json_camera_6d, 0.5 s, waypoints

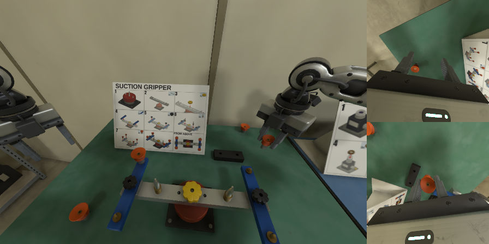R 271 61 393, 0 79 62, 52 53 -67, 31. L -381 76 361, 0 79 61, 65 -47 60, 68. Base. Head 5 38. Camera 453, 0 -79 -61
{"right": {"position": [0.271, 0.061, 0.393], "rotation": [0.854, -0.319, 0.411, 0.521, 0.529, -0.670], "gripper": 0.031}, "left": {"position": [-0.381, 0.076, 0.361], "rotation": [-0.762, -0.395, 0.513, 0.648, -0.466, 0.603], "gripper": 0.068}, "base": [0.000, 0.000, 0.000], "head": [0.094, 0.656]}

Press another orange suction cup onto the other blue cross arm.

{"right": {"position": [0.244, 0.091, 0.326], "rotation": [0.854, -0.313, 0.415, 0.520, 0.524, -0.674], "gripper": 0.028}, "left": {"position": [-0.381, 0.076, 0.361], "rotation": [-0.762, -0.396, 0.512, 0.648, -0.466, 0.603], "gripper": 0.068}, "base": [0.000, 0.000, 0.000], "head": [0.094, 0.656]}
